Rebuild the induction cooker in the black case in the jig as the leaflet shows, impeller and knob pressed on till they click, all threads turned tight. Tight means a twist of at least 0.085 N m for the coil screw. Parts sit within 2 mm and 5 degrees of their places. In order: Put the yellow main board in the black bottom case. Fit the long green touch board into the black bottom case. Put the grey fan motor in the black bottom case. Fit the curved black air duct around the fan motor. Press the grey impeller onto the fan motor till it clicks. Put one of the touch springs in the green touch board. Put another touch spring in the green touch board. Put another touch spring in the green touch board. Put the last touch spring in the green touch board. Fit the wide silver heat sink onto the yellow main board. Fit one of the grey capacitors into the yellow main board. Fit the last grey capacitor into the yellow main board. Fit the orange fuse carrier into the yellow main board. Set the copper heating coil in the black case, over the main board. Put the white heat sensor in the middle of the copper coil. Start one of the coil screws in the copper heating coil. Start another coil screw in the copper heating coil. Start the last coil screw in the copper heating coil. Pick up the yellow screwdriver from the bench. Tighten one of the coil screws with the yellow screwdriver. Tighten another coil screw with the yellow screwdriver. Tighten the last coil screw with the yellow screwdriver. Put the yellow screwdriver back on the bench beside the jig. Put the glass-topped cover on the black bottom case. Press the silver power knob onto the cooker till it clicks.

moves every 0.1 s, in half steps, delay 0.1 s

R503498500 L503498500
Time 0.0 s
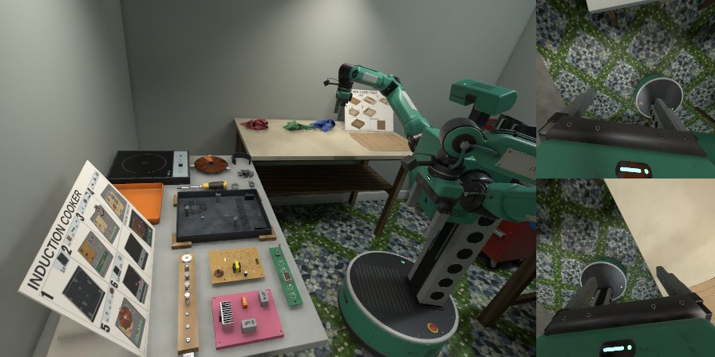C530 R600603605499600501508500600110e677567654 L605600389501600500508500600110e691560357

R503496500 L503496500
R501488501e499488499 L503488500e497488500
R501478501e497478500 L501478501e497476500
R503468500e497468500 L501468501e497466500
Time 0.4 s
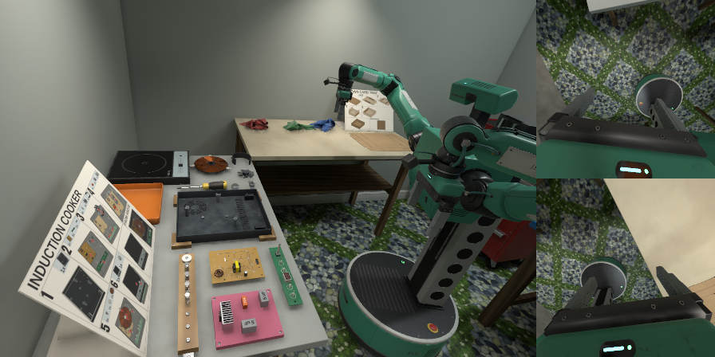C530 R600601605499600501508500600110e677564654 L604597389501600500508500600110e691557357

R503460500e499460499 L503460500e499460501
R503452500e497456497 L503450500e497456503
R503448500e497456497 L503446500e499454504
R503452500e497458497 L503452500e497456503
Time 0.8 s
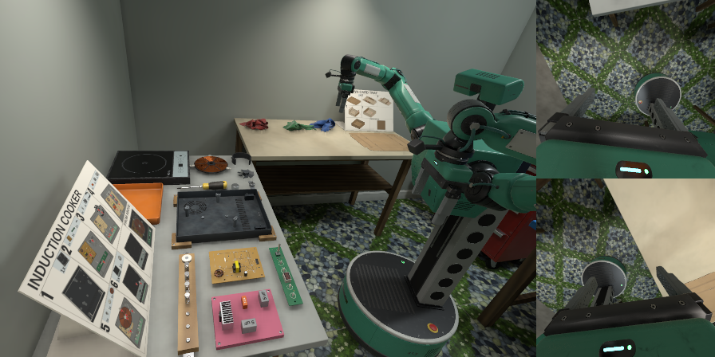C530 R600591605499600501508500600110e677555653 L605587389501600500508500600110e691548358

R503458500e497460500 L503458500e499458501
R503458500e497458500 L503458500e497458500
R501458501e499458499 L503458500e497456500
R501456501e499456499 L503456500e497456503
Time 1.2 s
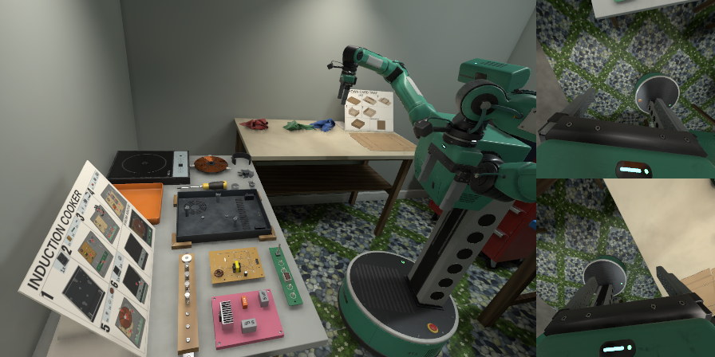C530 R600581605499600500508500600110e677546653 L605578389501600500508500600110e691539358

R503460500e499460499 L501458501e496458501
R503462500e497462500 L501462501e497460500
R503460500e497460500 L503460500e497460500
R503456500e499458499 L503456500e499458501
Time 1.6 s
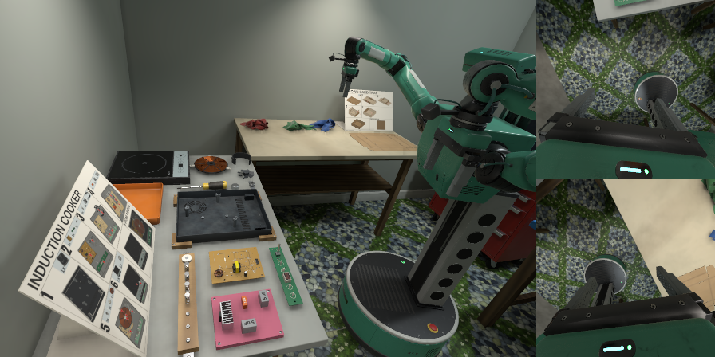C530 R600573605500600500508500600110e677537653 L604569389501600500508500600110e691530358

R503460500e499460499 L503458500e499460501
R503462500e497462500 L503462500e497460500
R501458501e497458500 L503458500e497458500
R501458501e497458500 L503458500e497458500
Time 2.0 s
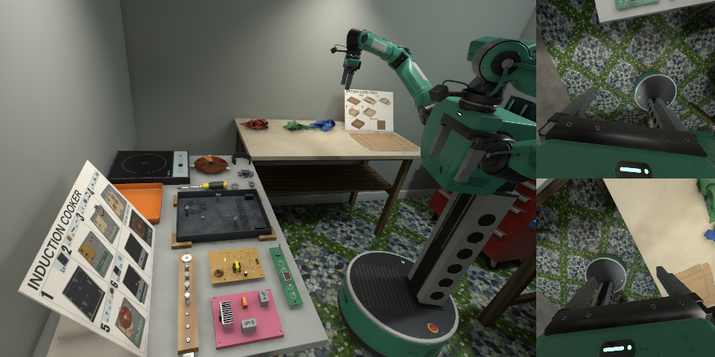C530 R600564605499600501508500600110e677529653 L605560389501600500508500600110e691521358

R503458500e499458499 L503458500e497458500
R503458500e499458499 L503458500e497456503
R503458500e499460499 L503458500e497458503
R503460500e497462500 L501460501e497460500
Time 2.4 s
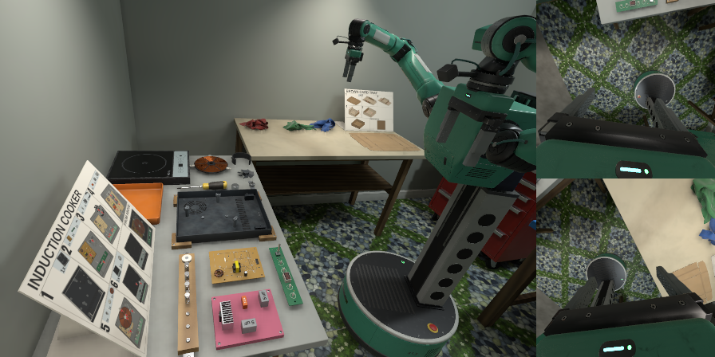C530 R600555605499600500508500600110e677519653 L605551389501600500508500600110e691512358

R503464500e497462500 L501464501e496462499
R503470500e499462501 L503470500e497464497
R503480500e499474501 L503480500e499474499
Re497490500
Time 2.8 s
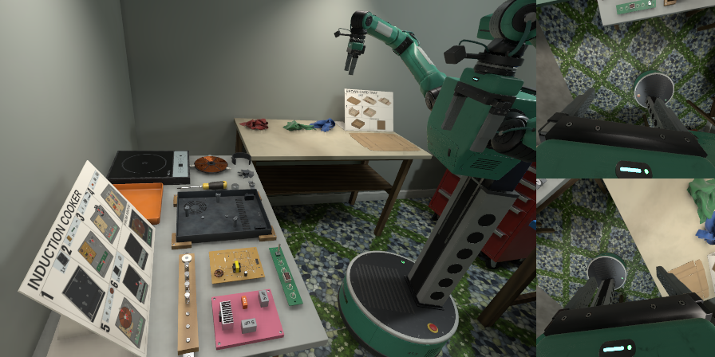C530 R600549605499600501508499600110e677512654 L604545389501600500508500600110e691505357

hold
hold
R501496501
hold
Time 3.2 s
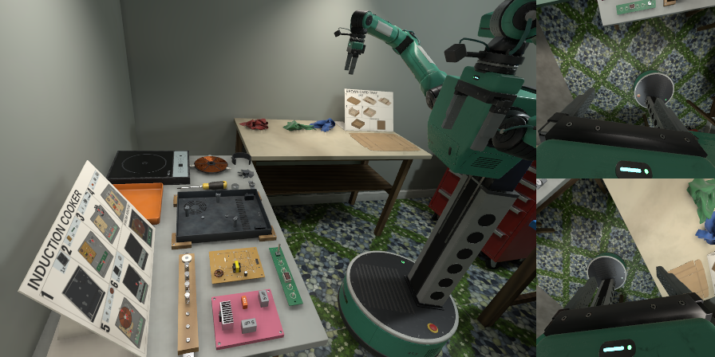C530 R600549605500600501508500600110e677512654 L604545389501600500508500600110e691505357

hold
B504501502
B511502506
B520503510
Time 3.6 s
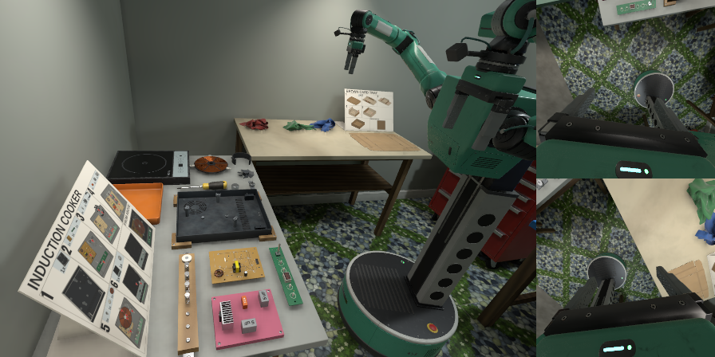C530 R598548604499600500507500600110e674512653 L604545388501600499507500600110e690504357

B529504515
B536506519
L499500499 B543507522
B549508525
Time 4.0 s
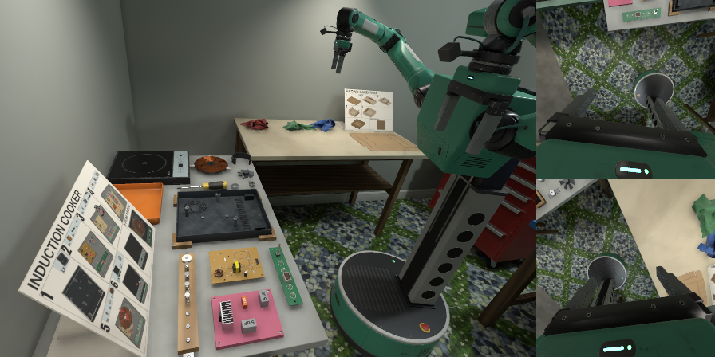C530 R576549596499600500502500600110e650512649 L594545381501600500502500600110e682504354

B554510528
B557511529
B559511530
B561511532
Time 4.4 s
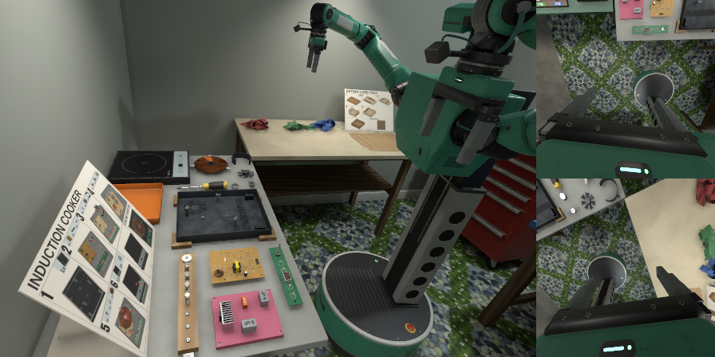C530 R543548580499600500493500600110e612512640 L581545367501600500493500600110e671505349

B560510532
B558510530
B556510529
B552509527
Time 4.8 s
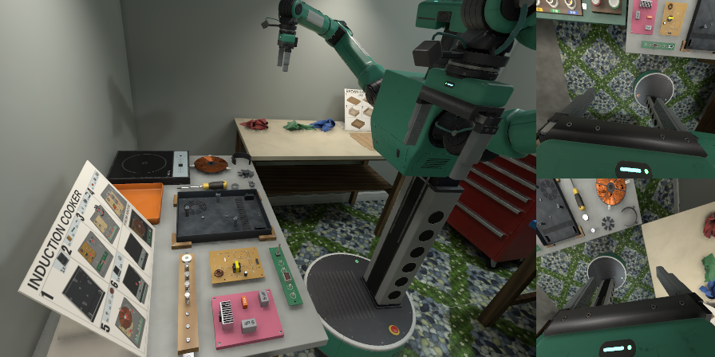C530 R511549561499600500483500599110e574512627 L568545352501600500483500599110e660505342

B546508524
B540507521
B532506517
B524504513
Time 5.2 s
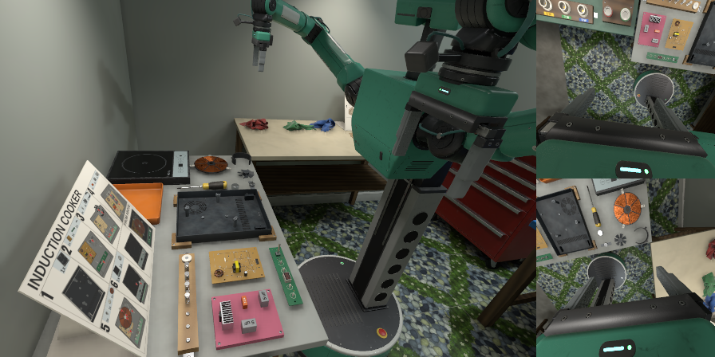C530 R489549545500600501477499597110e548512615 L560545341501600500477500597110e653505337

B515502508
B507501503
hold
hold
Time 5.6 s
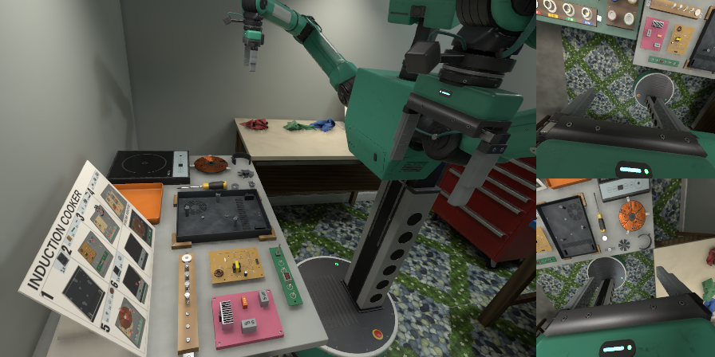C530 R485548541499600500475499597110e543512612 L559545338501600500476500597110e651505336

hold
hold
hold
L503500503
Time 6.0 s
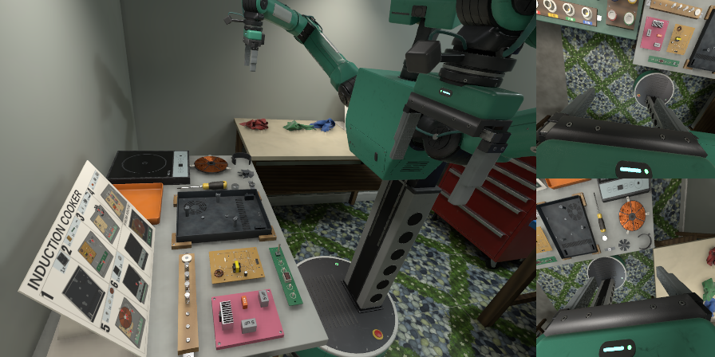C530 R484548541499600500476499597110e542512612 L558545338501600500476500597110e650505336

L508502503503500500500
L513508504507500502500
L515516507511500500500
R503498500 L517522509514500500500
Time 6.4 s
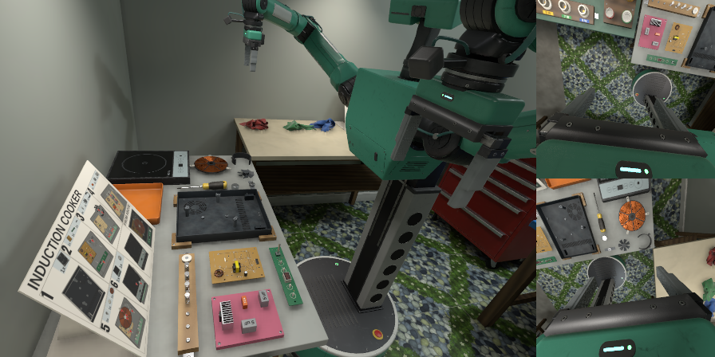C530 R485548542499600500476500597110e543512612 L560547339501600505476495597110e652508334

L518526510517500500500
L517532512520498500500
L515538513523496503500
L511542514525496503500
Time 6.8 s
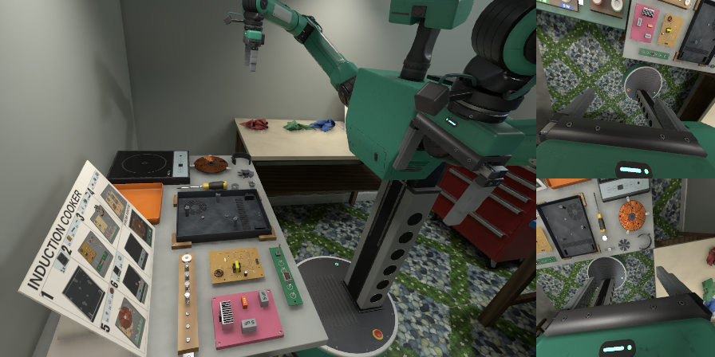C530 R485548541499600500476500597110e543512612 L564555341500598520474481595110e655520330

L505546517527496502500
L500548523528496500500e495576474
L493550532530498499500e483588472
L485552545533502499500e471592473
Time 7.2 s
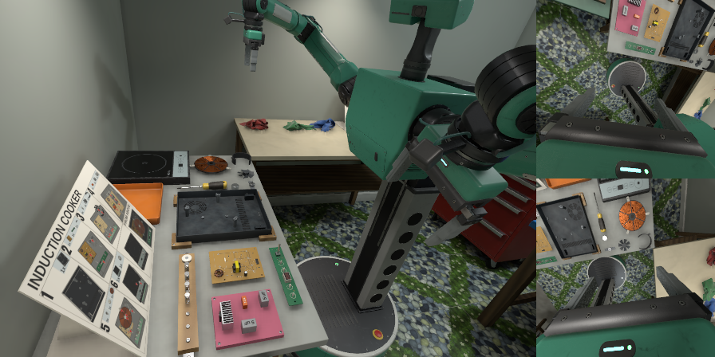C530 R485548541499600500476500597110e543512612 L563565346498591541472461587110e655536324

L478548555531504498500e461594474
L471542565530508496500e447596477
L462544573528510495500e432596479
L450550571521508493500e420588483
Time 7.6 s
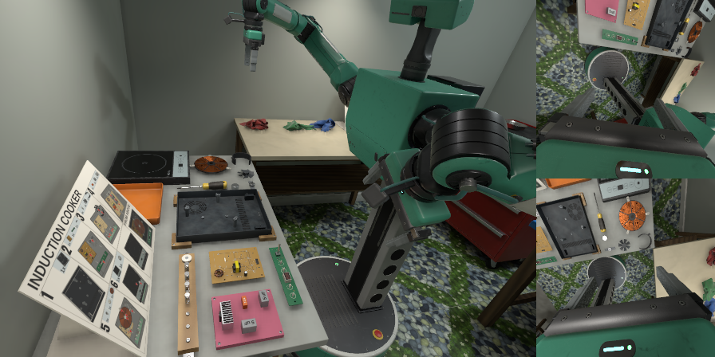C530 R485548541499600500476499597110e543512612 L556576360503580561475442577110e644556319

L433560566513502493500e410572490
L420572558504498493500e408554495
L417580553499494493500e408540500
L419578554493494493500e407528504
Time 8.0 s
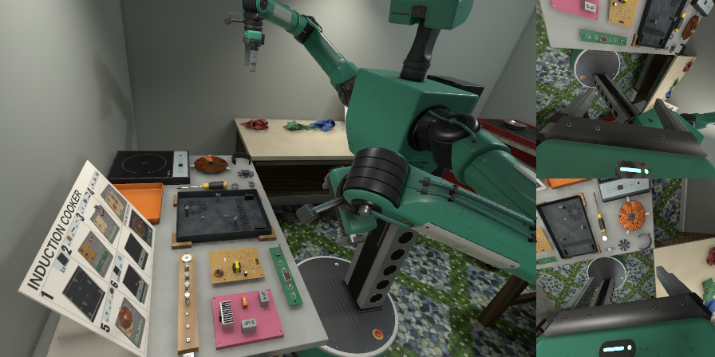C530 R485548541499600500476499597110e543512612 L540591372508576565471440574110e625569318

L420578558487496493500e402522509
L426572558484498496500e404510513
L430570557480498497500e406498516
L434566556476500498500e405490520
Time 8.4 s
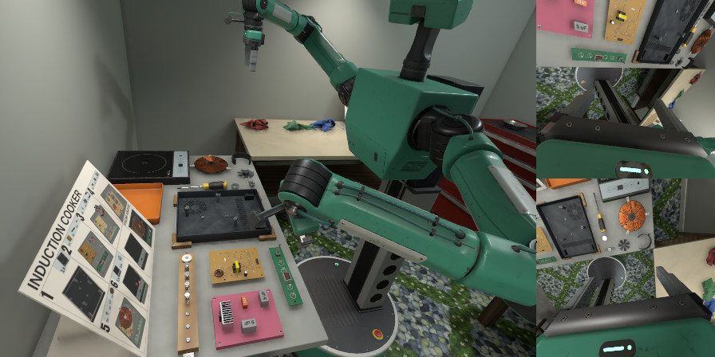C530 R485548541499600500476499597110e543512612 L523608385511582556467450580110e603571321

L441560552473500501500e411484523
L449554542473500504500e416474526
L451550533473502504500e419468529
L456544523472504505500e428464529
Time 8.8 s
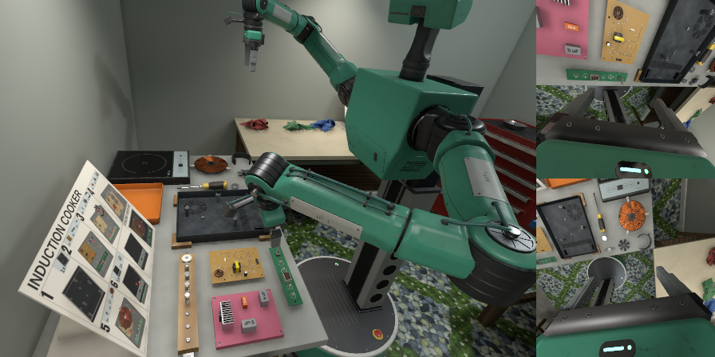C530 R485548542499600500476499597110e543512612 L510621395512592539468467589110e584566327

L460538516472504508500e436458529
Re497498497 L465532509473502510500e442458529
L469524502474502508500e449460528
Re499496496 L472520497476502507500e453462529
